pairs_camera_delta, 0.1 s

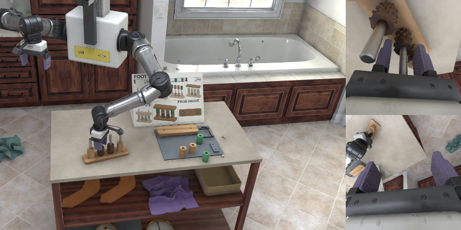R -589 -222 1674, -9 84 54, -97 -19 13, 94. L -359 147 1932, -8 84 54, -29 50 -82, 41. Base. Camera 1281, 9 -84 -54

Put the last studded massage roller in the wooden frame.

R: position x=+0 y=+0 z=+0 | L: grip=+8 | base forward=+0 left=+0 turn_left=+0.0
